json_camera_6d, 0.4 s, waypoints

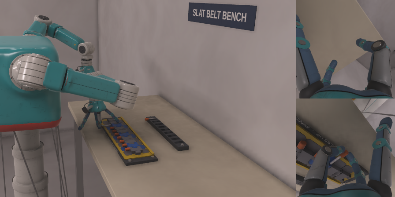R -222 122 1520, 5 95 32, -35 -28 90, 7, tips 0 -11 122, 85 0 118, 0 10 123, -88 0 114. L -330 -58 1837, -2 96 29, -93 8 -35, 62, tips 0 37 123, 97 0 108, 0 -38 123, -96 0 108. Base. Camera 586, 3 -96 -29
{"right": {"position": [-0.222, 0.122, 1.520], "rotation": [-0.937, 0.156, -0.313, -0.346, -0.279, 0.896], "gripper": 0.007, "thumb": [0.000, -0.011, 0.122], "index": [0.085, 0.000, 0.118], "middle": [0.000, 0.010, 0.123], "ring": [-0.088, 0.000, 0.114]}, "left": {"position": [-0.330, -0.058, 1.837], "rotation": [0.359, 0.278, -0.891, -0.933, 0.084, -0.350], "gripper": 0.062, "thumb": [0.000, 0.037, 0.123], "index": [0.097, 0.000, 0.108], "middle": [0.000, -0.038, 0.123], "ring": [-0.096, 0.000, 0.108]}, "base": [0.000, 0.000, 0.000]}

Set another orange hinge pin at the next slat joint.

{"right": {"position": [-0.216, 0.121, 1.522], "rotation": [-0.937, 0.157, -0.313, -0.346, -0.279, 0.896], "gripper": 0.000, "thumb": [0.000, -0.002, 0.118], "index": [0.089, 0.000, 0.114], "middle": [0.000, -0.001, 0.117], "ring": [-0.088, 0.000, 0.115]}, "left": {"position": [-0.330, -0.058, 1.836], "rotation": [0.362, 0.273, -0.891, -0.932, 0.083, -0.354], "gripper": 0.062, "thumb": [0.000, 0.038, 0.123], "index": [0.097, 0.000, 0.109], "middle": [0.000, -0.038, 0.123], "ring": [-0.097, 0.000, 0.108]}, "base": [0.000, 0.000, 0.000]}
